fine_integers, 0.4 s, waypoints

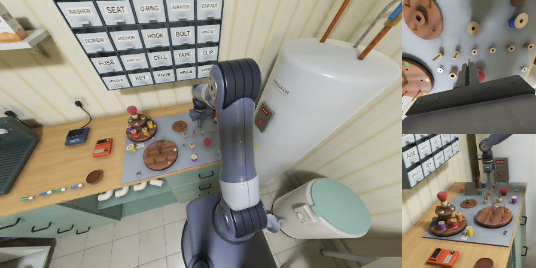R 548 36 116, 1 0 -100, 25 -97 0, 5. Base. Camera 23 144 700, 61 -13 -78, -20 -98 1
54840,3592,11567,31141,3986,131,466,0,0,0

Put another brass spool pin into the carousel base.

51580,18719,11583,31304,2308,43,41,-1,-2,0
